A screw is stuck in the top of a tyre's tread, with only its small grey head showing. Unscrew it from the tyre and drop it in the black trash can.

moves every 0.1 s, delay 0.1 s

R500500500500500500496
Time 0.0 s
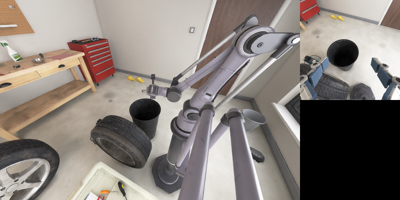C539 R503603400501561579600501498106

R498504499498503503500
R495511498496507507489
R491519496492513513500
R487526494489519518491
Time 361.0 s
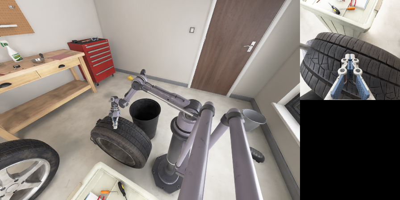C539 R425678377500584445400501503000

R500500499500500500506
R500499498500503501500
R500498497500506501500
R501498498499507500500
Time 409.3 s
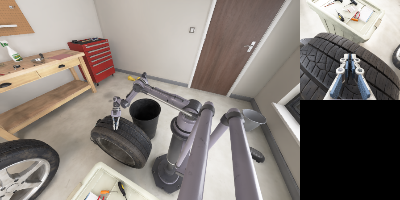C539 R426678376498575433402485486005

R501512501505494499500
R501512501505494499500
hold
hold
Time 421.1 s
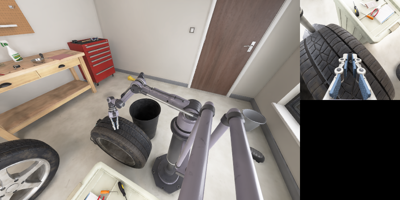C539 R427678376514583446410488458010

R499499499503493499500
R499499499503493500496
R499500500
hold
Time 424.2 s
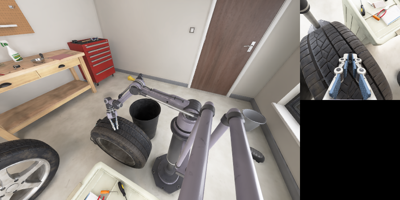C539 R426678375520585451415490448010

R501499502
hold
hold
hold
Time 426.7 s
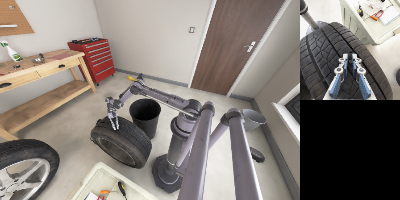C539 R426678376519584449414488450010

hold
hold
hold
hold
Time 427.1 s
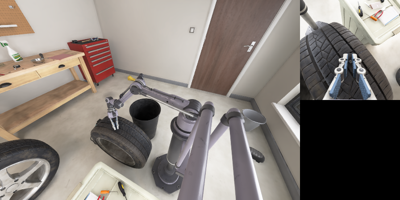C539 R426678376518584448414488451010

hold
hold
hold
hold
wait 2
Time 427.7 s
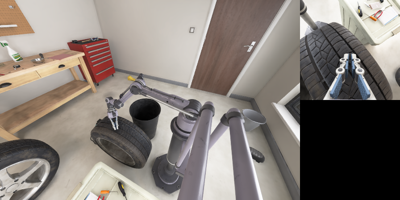C539 R426678376518583448414488451005

R503510502505492500500
R503510503507485501500
R503510503507482501500
R503510504506482500500
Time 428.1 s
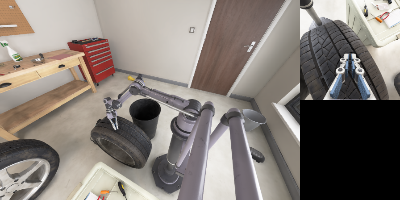C539 R426678376523586454422488439005

R503510504506482500500
R502510504506483501500
R502510505504489501500
hold
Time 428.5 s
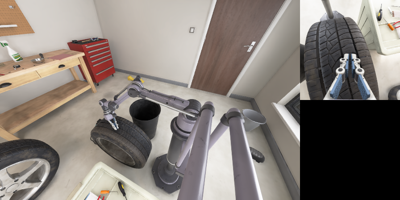C539 R426678376532588466440491421005

hold
R502510505504492501500
R502510505505484501500
R502510506505482501500
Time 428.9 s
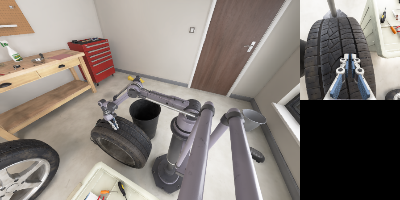C539 R427678375535589470448492415002

R498508506504484501500
R498508505504490501500
R498508505503496502500
hold
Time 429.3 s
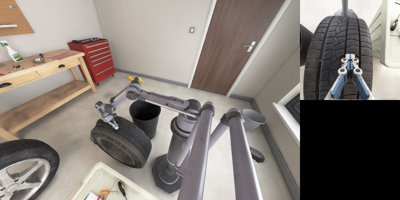C539 R427678376540589480464495407000

R499508505
R500500500500500500500
hold
hold
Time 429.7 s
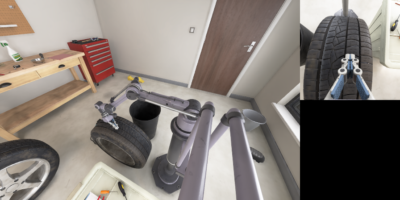C539 R427678376540589480465495407000

hold
hold
R499499501501500502513
R499498501502501502500
R499498500501505501500
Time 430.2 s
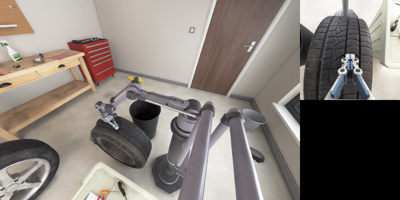C539 R427678376540590480465495406000

R498498498499510501500
R499498499498512500500
R500499500498513500500
R499499501498513500500
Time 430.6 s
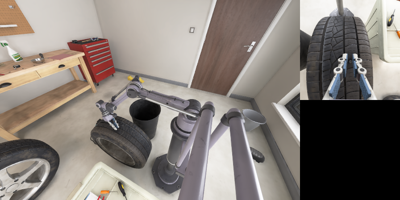C539 R427677376536590475454494412013

R499500501498513499497
R500500501498513499500
R500500501498511500500
R499501500498507500500
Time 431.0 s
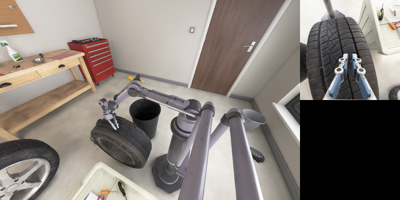C539 R426677376532589467439493421010

hold
R500501500
hold
hold
R501501500501499500500
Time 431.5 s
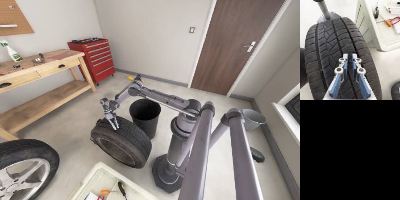C539 R426677376529588462432491427010

R502501499501498500500
hold
R501502500
hold
hold
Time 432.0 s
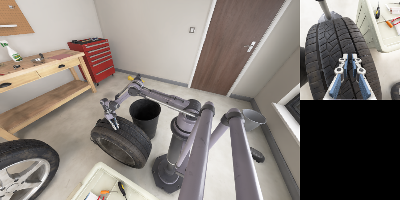C539 R427678376529588464434492426010

R500503500
R500505500
R500507501500500500500
R500508501
R500510501
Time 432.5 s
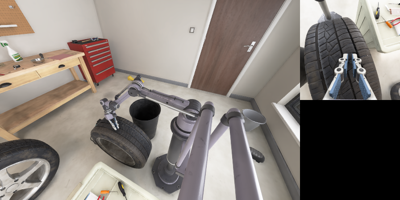C539 R427678376530588463434491426010

R499511501
hold
R499511501501500501490
hold
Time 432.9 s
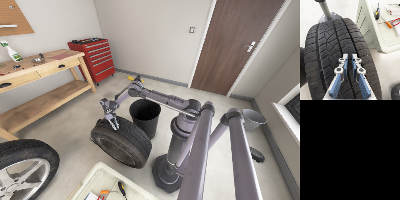C539 R426678376531588463434491426010

R500511502
hold
R501511503502501501500
hold
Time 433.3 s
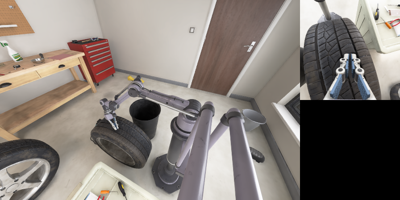C539 R426678376530587462434490425005

hold
hold
R501511504503493501500
R501510505505485502500
R501510505506482502500
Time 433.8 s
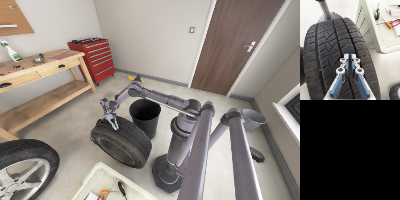C539 R426678376531588463437490423005

R501510506505482501500
R500510506505482501500
R500510506505483501500
R500510506504489502500
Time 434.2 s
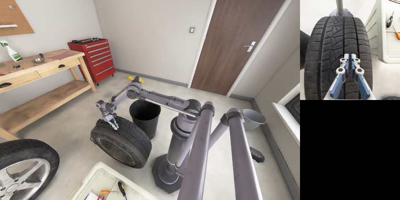C539 R426678376537589475457492410004

hold
R498509504502499502500
hold
hold
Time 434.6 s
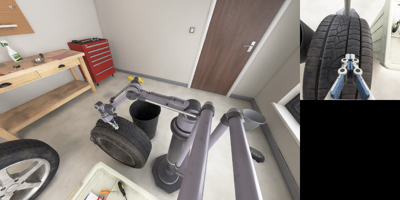C539 R427678376540590482469494405000

hold
hold
R500500500500500500500
hold
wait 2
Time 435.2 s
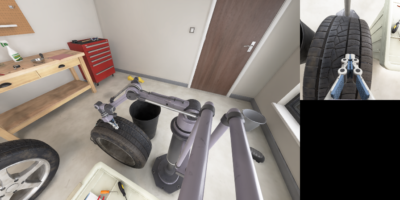C539 R427678376541589481469494405000

hold
R499500501501500502513
R499498500502501503500
R498497500501505502500
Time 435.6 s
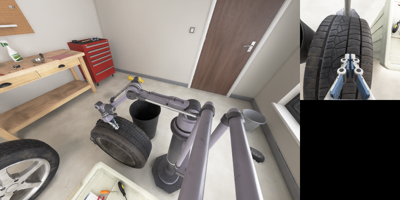C539 R427678376540590482469495405008

R499498499500510500500
R499499500499513499500
R499499500499513499497
R499499500499513500500
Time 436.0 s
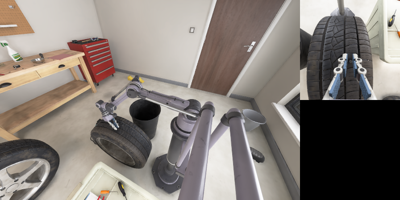C539 R427677376536590476455495411012

R500500500499512500500
R500501500
R499501500500502500500
hold
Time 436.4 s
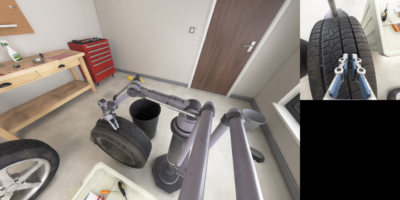C539 R426677376533590471443494418010

hold
hold
R501500500500496500500
R502501500501493500500
R501501500501491500500
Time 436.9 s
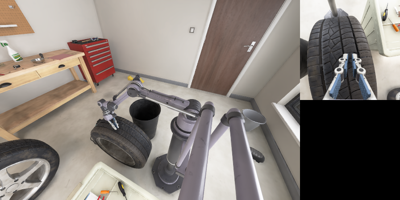C539 R426677376534590472445494417010

R501501500501491500500
R500501500501495500500
R500501500
hold
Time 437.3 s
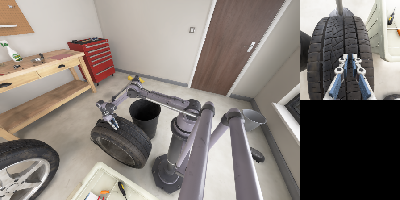C539 R427678376536590477454495411010

hold
R500503501
R500505501
R500507501
R499509501
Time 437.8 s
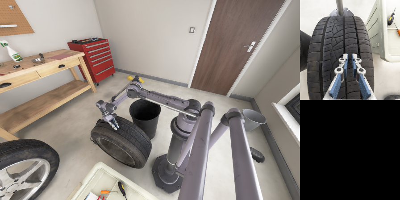C539 R427678376536590477454495411010

R499510502
R499511502
hold
R500511502501500502489
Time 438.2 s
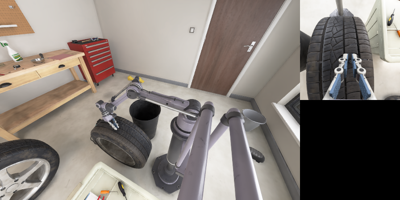C539 R426678376537590476455495411010

hold
hold
R500511503
hold
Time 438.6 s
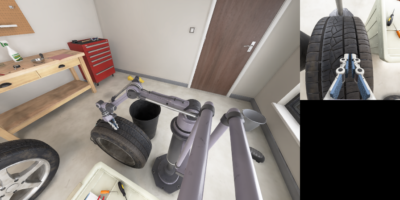C539 R426678376537590476455494411004

hold
hold
hold
R499508502
R499503501502500501510
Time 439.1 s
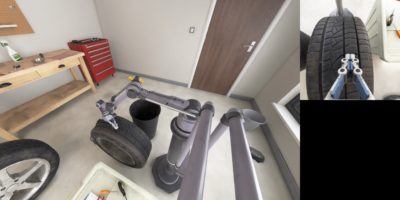C539 R426677376537590476455494411000

R500501500502500500507
R500499500501501500504
R501499499
hold
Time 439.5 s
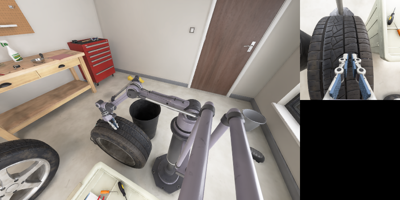C539 R426677376536590477454496411010

R501500501
R500501501
hold
R500501500
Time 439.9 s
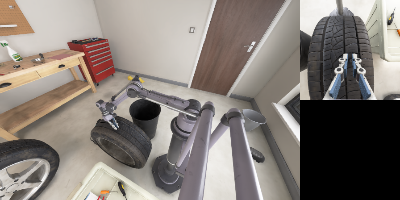C539 R426677376536590477454496411010

hold
hold
R501500500
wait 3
R501500500500497500500
R501500499499496500500
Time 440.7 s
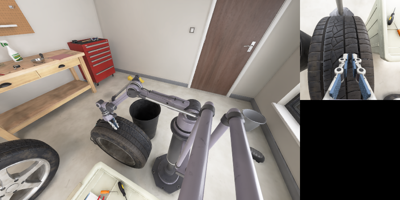C539 R427677376536590477454496411010

R500501499499497500500
hold
hold
hold
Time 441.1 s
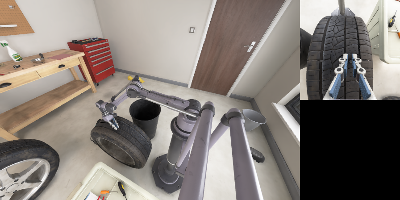C539 R427677376537590478458495409010

R500502500
R500504501
R500505501
R500507501
R500508502
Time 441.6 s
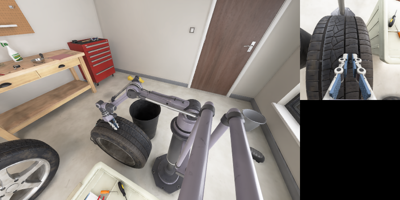C539 R427678376537590477458494409011

R500509502
hold
hold
R500510502
R500510502501500501490
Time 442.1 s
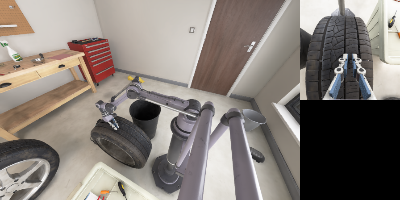C539 R427678376538590477458495409010

hold
hold
hold
hold
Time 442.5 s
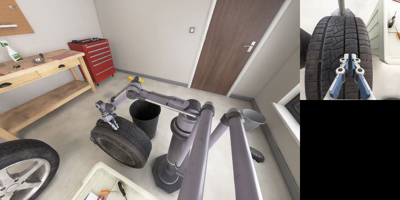C539 R426678376538590477459494409005

hold
R501510503502501501500
hold
hold
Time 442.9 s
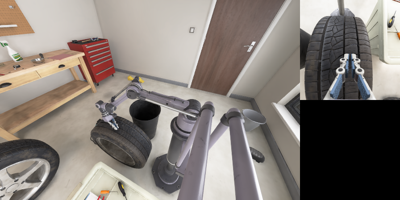C539 R426678376537590477458494409005

hold
R501510505502493501500
R501510506503486501500
R500510506504483501500
R500510506504483501500
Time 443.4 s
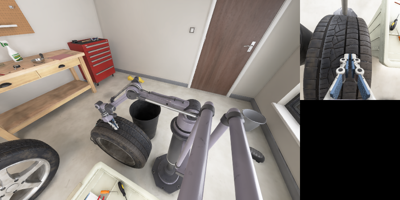C539 R426678376539590481467494406005

R500510506504483500500
R499510506504484500500
R499510506503490501500
hold
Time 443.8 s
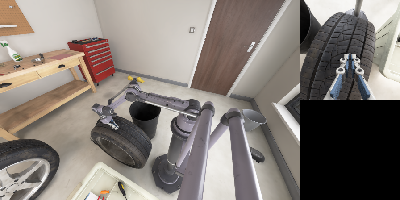C539 R426678376543590492489496401004

hold
R499510506503492501500
R498510506504484500500
R498510506505482500500
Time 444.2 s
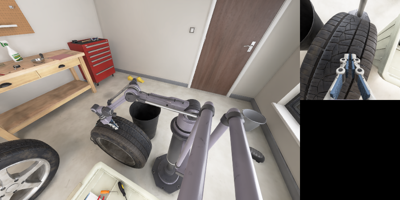C539 R426678376544590497499497400004

R498510507504483500500
R496509505502489501500
hold
hold
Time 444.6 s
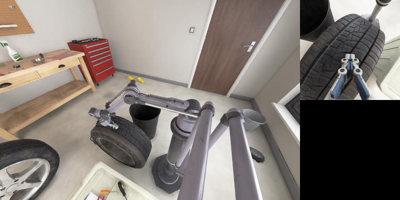C539 R426678377545589510521500402000

hold
hold
R500500500500500500500
hold
hold
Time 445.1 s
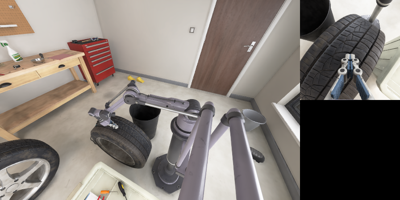C539 R426678377546588510522500402000

hold
hold
R498500500500499502513
R498498500501500503500
R498498498500505503500
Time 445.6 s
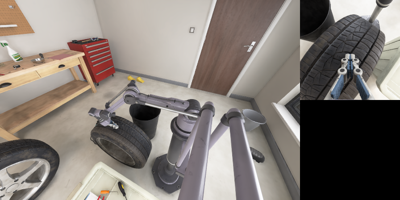C539 R426678377546588511522500402004

R499498498499510502500
R499498499498512502500
R500499499498513502497
R501500499498513502500
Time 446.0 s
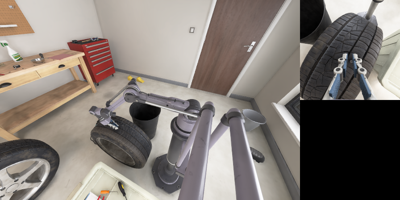C539 R426677377544590504510500400013

R501501500498512502500
R500501500499507501500
hold
R500501500
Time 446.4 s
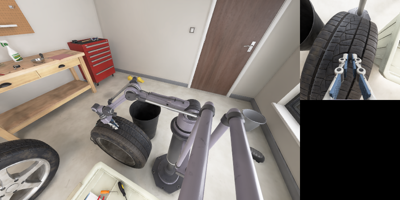C539 R426677377542591495494498400010

R500501500500500500500
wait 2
R500500500501497500500
R500500500501494500500
hold
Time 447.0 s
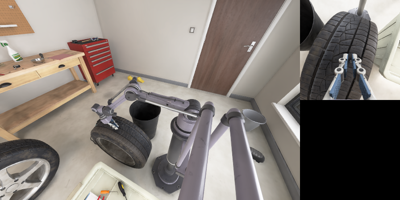C539 R426678376542591496494498400010

R500501500
hold
hold
R500503500
R499504501
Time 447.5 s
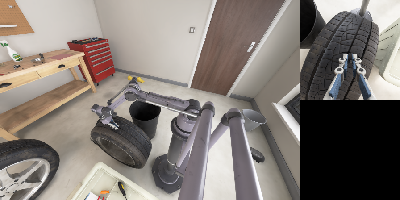C539 R426678376542591498499499400010

R499507501
R499509501
R498510501
R498511502
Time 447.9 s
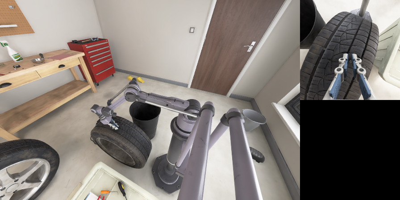C539 R426678376543590498499498400010

hold
hold
R498511502501500502489
hold
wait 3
